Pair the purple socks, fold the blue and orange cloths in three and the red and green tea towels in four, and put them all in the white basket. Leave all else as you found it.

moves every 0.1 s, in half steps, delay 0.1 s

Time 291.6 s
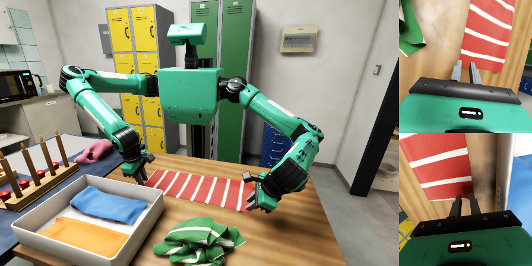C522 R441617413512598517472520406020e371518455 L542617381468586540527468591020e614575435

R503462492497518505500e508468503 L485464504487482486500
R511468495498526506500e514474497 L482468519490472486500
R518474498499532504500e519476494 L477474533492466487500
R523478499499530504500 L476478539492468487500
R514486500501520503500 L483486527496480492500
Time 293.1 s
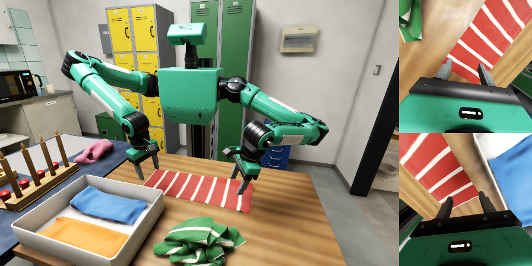C522 R450605410509599509434513426064e379505453 L531606394477597513480483596064e619570438

R538496494498534506500 L469496549492466490500
R536498493499534504500 L469498544493466493500
R536498493499536504500 L471500543494466498500
R537500492499538504500 L471500543493466500500
R541502490499536504500e553492483 L472500541493466500500
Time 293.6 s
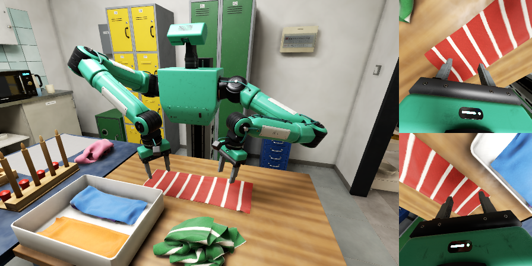C522 R460604408507600506414509450064e390501449 L524605406483599500449492586064e617573437

R541504487501536503500e556494483 L470502540494466498500e479518488
R543506486501538503500e556498483 L468504539496466499500
R543506486501538503500 L468506539493466500500
R545508487499536504500 L468508539493466500500
R546508486499536504500 L467506538493466500500
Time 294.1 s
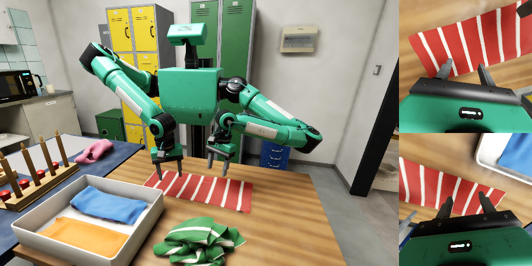C522 R473606404505600504401505486064e408499444 L515607417486598487423497563064e609581434

R548512487499538504500 L466510539494466498500e454522475
R551520489501536503500e556522483 L463518540496468499500e456506469
R552526492501534503500e544544479 L459524538494468501500e455500467
R545532495501526503500e528558478 L461530532496474502500e459502472
R537532496501520503500e521558480 L467530526496480502500e468502480
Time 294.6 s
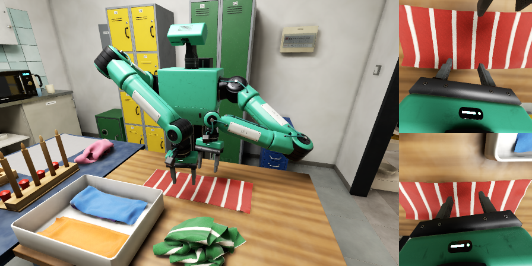C522 R485610400502600503401502516064e419503441 L507611426491598480408500540064e599584427

R527528497499514502500e516548484 L478524519497486501500e477508491
R520520499499510502500e511536491 L485518514499490502500e484512499
R509510501 L492510509
hold
hold
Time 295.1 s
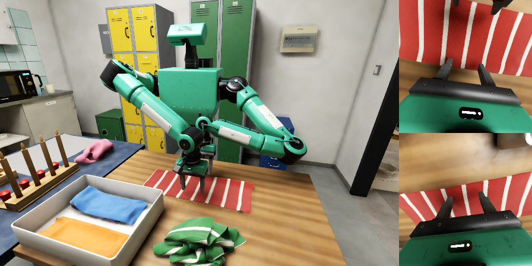C522 R492617399500600504404499528064e423513437 L501617430493597477404500528064e593586425

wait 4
L499500502
hold
hold
hold
R497502501 L499502502
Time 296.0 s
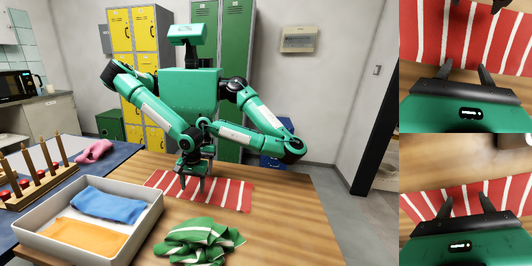C522 R492617399501600503404500528064e423513437 L501617429493597477404500528064e593586425

R495506497 L501506503
R493512495 L501510503
R493516495e489530495 L501514503
R494520498e486540493 L501520503
R496522499e492534494 L499522502
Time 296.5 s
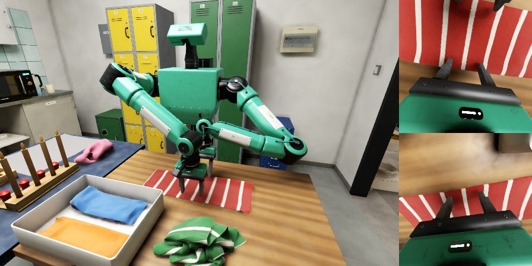C522 R491620398501600504404500528064e422516437 L501620430493597477404500528064e594587426

R499520502e498526496 L499520502
R499516502e499520497 L499518504
R499512502e501514498 L499512502
R499508502 L499508502
R499506502
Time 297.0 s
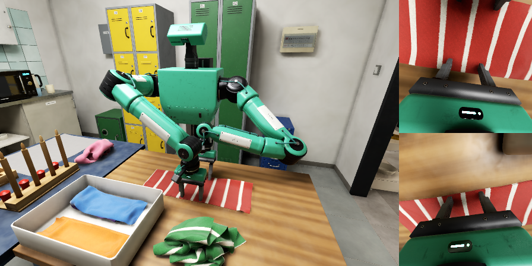C522 R491625398501600503404500528064e421522436 L501624430493597477404499528064e595588428

hold
hold
R499506502501500498490 L499508502501500498490
R499506502501500498490 L499508502501500498490
R499506502501500498496 L499508502501500498490
L499508502498500499496
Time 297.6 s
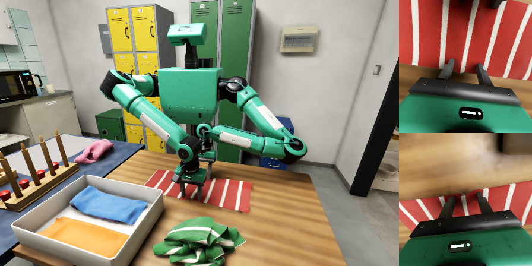C522 R491625397501600504404500528055e421522436 L501624430493597477404499528054e595588428

hold
R499506502498500499497 L500508500501500498500
hold
hold
hold
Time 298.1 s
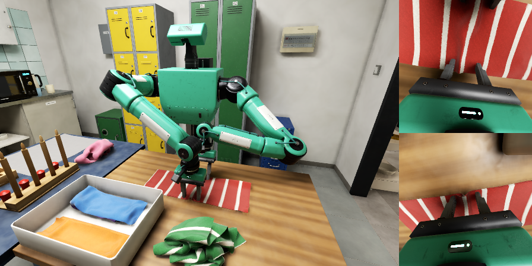C522 R491625397501600503404500528048e421522436 L501624430492597477404499528050e595588428

hold
R501506503501500498490 L499508502498500499490
L499508502498500499490
R501506503501500498497 L500510500501500498490
L500510500501500498496
hold
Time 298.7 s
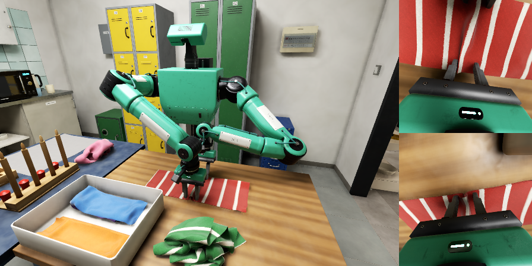C522 R491625397501600503404500528036e421522436 L501624430492597477404499529040e595588428

hold
hold
hold
R499506504500500500490 L502510501501498498490
L502510501501498498490
R499506502501500498497 L500510500498500499496
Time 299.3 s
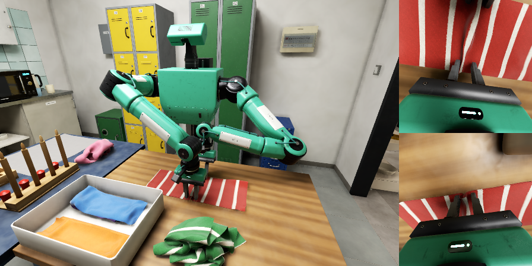C522 R491625398500600503404499528026e421522436 L501624430493597477404499528028e595588428

hold
R499506502500500500497 L501510503501500498500
hold
hold
hold
R499506502501500498490 L500510500501500498490
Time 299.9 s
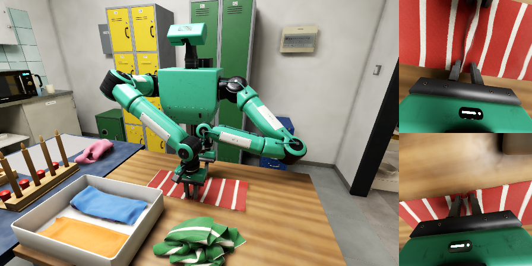C522 R491625397500600503404499528023e421522436 L501624430492597477404499528025e595588428

L500510500501500498490
L501510503501500498497
hold
hold
hold
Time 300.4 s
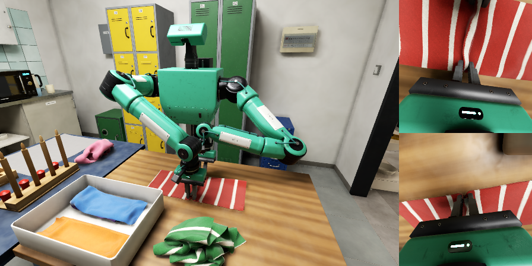C522 R491625397501600504404500528014e421522436 L501624430493597477404499528014e595588428

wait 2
R499508502498500499493 L501510503500500500493
R499508502498500499493 L501510503500500500493
R499508502500500500493 L501510503501500498495
R501508503500500500494 L501510503501500498495
R501508503500500500494 L499510502
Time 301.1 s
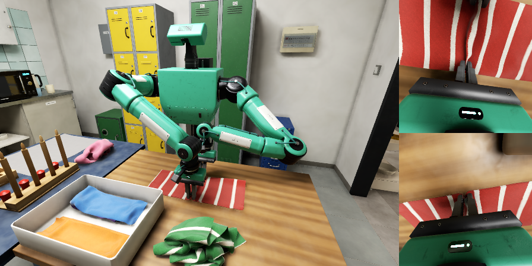C522 R491625397501600503404500528011e421522436 L501624430493597476404499528005e595588428

R499506502500500500495
L499510502501500498500
hold
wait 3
L499508502
R499498502 L499500502
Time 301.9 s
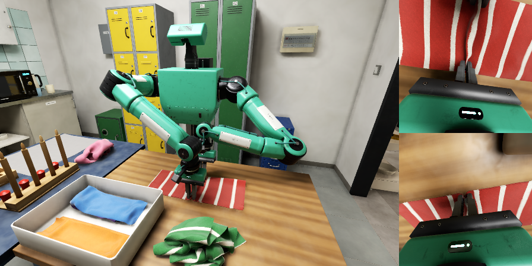C522 R491625397501600503404500528011e421522436 L501624430493597476404500528005e595588428

R499486504 L499490502
R499470504 L498472503
R499454504 L499456504
R498446503 L499448504e491464474
R499442502 L499444502e493446464
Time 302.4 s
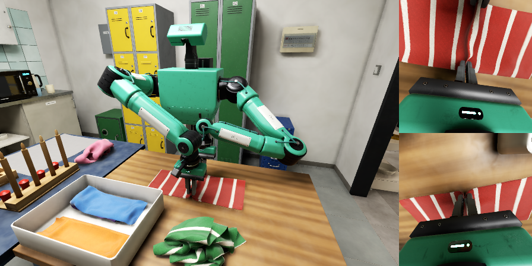C522 R491618398501600503404500528010e420518436 L501618430493597477404500528005e594587426

R499442502 L497442501498500499500e491440460
R497442501497500501500 L497442501497500501500e491440464
R497442498 L498440499e495436468
R498442496497500501500 L498440496497500501500e496434471
R498442496497500501500 L496442495497500501500e497432473
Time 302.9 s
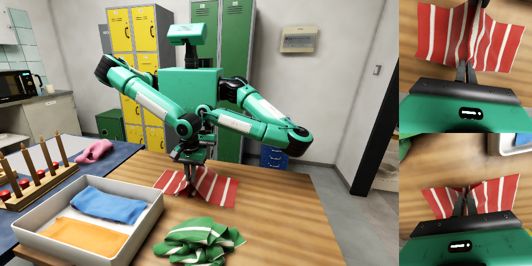C522 R490603397500600502404500528010e418509439 L501603429493597475404500528005e592572416

R496442495497500501500 L495442497497500501500e495430475
R496442492497500501500 L496440495497500501500e498426479
R496442492497500501500 L496442492497500501500e499430484
R494442491496500502500 L495442489497500501500e501432488
R494444488 L494444491496500502500e503432492
